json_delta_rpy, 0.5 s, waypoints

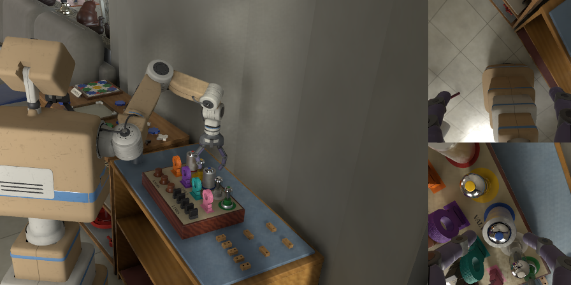R 324 -537 161, -1 0 -100, 3 -100 0, 61, tips 0 -39 146, 0 39 147. L 404 70 255, 0 0 -100, 0 -100 0, 126, tips 0 75 146, 0 -74 147. Base. Camera -1255 -582 1079, 89 2 -46, 5 -100 6

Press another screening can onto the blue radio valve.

{"right": {"position": {"x": -0.2, "y": -0.2, "z": -0.4}, "rotation": {"roll": 0.1, "pitch": 0.0, "yaw": 0.0}, "grip": 0.29, "thumb": {"thumb_x": 0.0, "thumb_y": 13.2, "thumb_z": 0.1}, "index": {"index_x": 0.0, "index_y": -13.0, "index_z": 0.2}}, "left": {"position": {"x": -0.2, "y": -0.3, "z": 0.0}, "rotation": {"roll": 0.0, "pitch": 0.1, "yaw": 0.0}}, "base": {"forward": -0.2, "left": -0.1, "turn_left": 0.0}}
